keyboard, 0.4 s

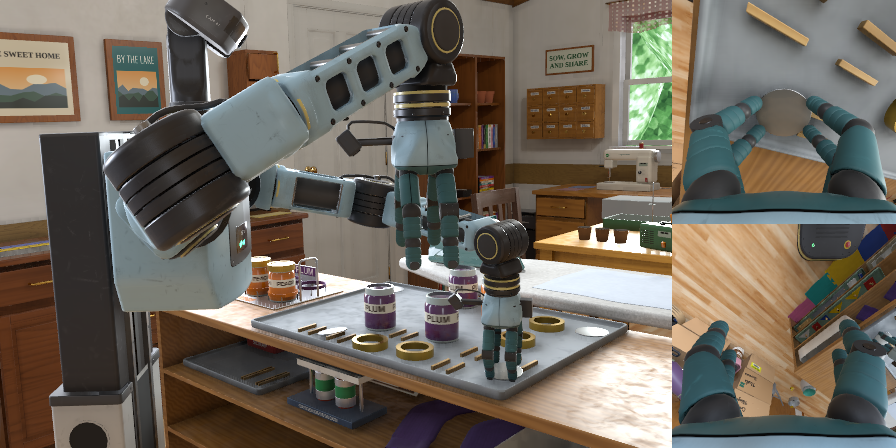R 91 130 730, 0 100 0, 1 0 100, 112, tips 19 -66 131, 19 66 131, -19 66 131, -19 -66 131. L 275 420 1140, 4 100 9, 36 -10 93, 45, tips 19 31 131, 19 -30 131, -19 -30 131, -19 31 131. Base. Camera 445, -1 14 99, 100 4 0

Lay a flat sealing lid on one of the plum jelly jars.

L> x5 thumb 0 -1 -1 middle 0 1 0 ring 0 5 -1
